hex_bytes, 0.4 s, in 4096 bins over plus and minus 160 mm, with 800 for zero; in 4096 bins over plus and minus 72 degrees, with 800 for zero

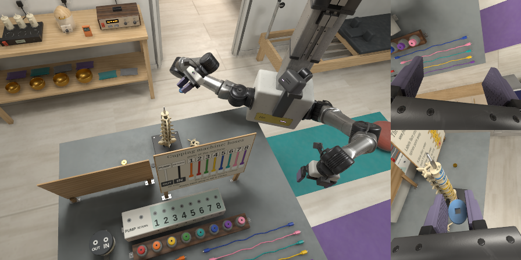R -16 874 809, -72 52 -46, -53 0 84, 29. L 502 865 347, 0 100 0, 98 0 -20, 94. Base. Camera 1258, 5 84 54, 100 -5 0

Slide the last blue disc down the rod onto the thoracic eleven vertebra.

8F865E842772802861CBB800800800800800800000800800800
